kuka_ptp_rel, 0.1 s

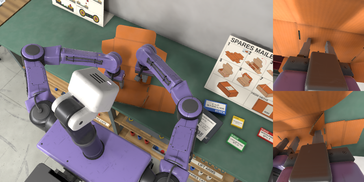R joints 90 -4 83 60 -54 -99 78, 527 95 65, -1 3 -100, 28 -96 -3, 0. L joints 95 58 70 115 -69 -88 98, 447 223 15, 1 0 -100, 25 -97 0, 50. Torso joints 673. Base. Camera -56 -247 1131, 41 28 -87, 52 -85 -3

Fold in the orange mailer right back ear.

R: PTP_REL {A1 -2.30, A2 5.01, A3 2.51, A4 2.87, A5 -0.32, A6 3.11, A7 -4.00}
L: GRIP(50.0)
